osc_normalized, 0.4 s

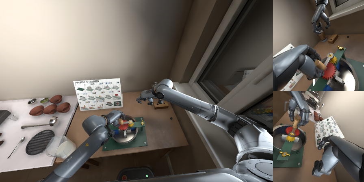R 530 -96 248, 0 1 -100, 42 91 1, 24, tips 17 18 108, 26 74 109, 6 44 75, -13 40 66. L 417 82 214, 5 -19 -98, -88 45 -13, 31, tips 17 -23 123, 26 -72 125, 6 -71 124, -13 -40 65. Base. Head -4 46. Camera 131 -6 798, 69 -5 -72, -7 -100 0

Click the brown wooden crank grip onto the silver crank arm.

[0.000, 0.000, 0.000, 0.000, 0.000, 0.000, 0.51, 0.000, 0.000, 0.000, 0.000, 0.000, 0.000, 0.000, 0.000, 0.000, 0.000, 0.000, 0.000, -0.005, 0.017, 0.157, -0.021, 0.023, -0.012, 0.35, 0.000, 0.000, 0.000, 0.000, 0.000, 0.000, 0.000, 0.000, 0.000, 0.000, 0.000, 0.000, 0.000, 0.000, 0.000, 0.000, 0.000]
